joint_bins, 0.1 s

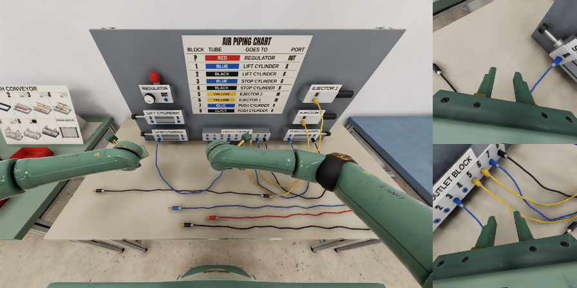R joints 67 14 -87 95 76 -138 -12, 512 -100 904, 52 -43 -74, -64 -77 -1, 34. L joints 72 56 -93 112 56 -100 -43, 511 349 901, 53 41 -74, 61 -79 -1, 34. Torso joints 350. Base. Head 0 47. Camera 141 0 1386, 68 0 -73, 0 -100 0

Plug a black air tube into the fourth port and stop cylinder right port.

134 128 118 129 152 115 159 79 126 130 128 130 134 118 142 79 128 128 128 128 128 128
